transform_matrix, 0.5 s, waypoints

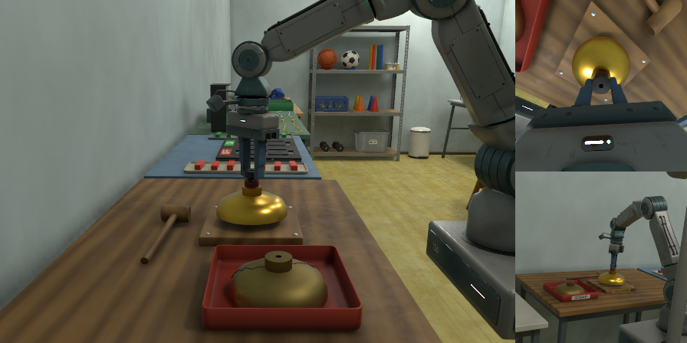R 584 -25 126, 0 0 -100, 66 -75 0, 32. Camera 572 872 338, 0 -97 -23, -100 0 0
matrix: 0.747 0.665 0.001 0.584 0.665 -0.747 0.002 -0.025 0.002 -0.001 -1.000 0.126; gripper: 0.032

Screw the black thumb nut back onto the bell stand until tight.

matrix: 0.955 0.298 0.010 0.584 0.298 -0.955 -0.001 -0.024 0.010 0.004 -1.000 0.124; gripper: 0.022
